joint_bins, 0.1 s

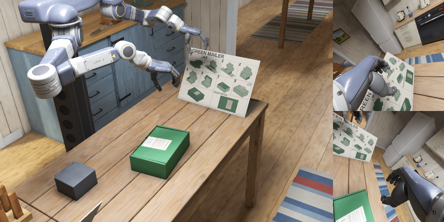R joints 72 79 -89 118 70 -48 14, 468 -169 344, 17 12 -98, 80 57 21, 47, tips 15 16 124, 21 77 125, 4 78 126, -13 78 121, -28 80 109. L joints 70 66 -86 122 28 -76 64, 500 254 343, 27 -3 -96, -93 -25 -26, 57, tips 15 -10 125, 21 -83 125, 4 -83 125, -13 -83 121, -27 -86 109. Torso joints 685. Base. Camera 876 -1358 959, -29 81 -50, 95 30 -6

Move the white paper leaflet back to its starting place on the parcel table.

128 128 128 128 128 128 128 124 128 128 128 128 128 128 128 128 128 128 128 128 128 128 128 122 132 137 110 141 122 129 151 128 128 128 128 128 128 128 128 128 128 128 128 128 128 128 128 128 128 128
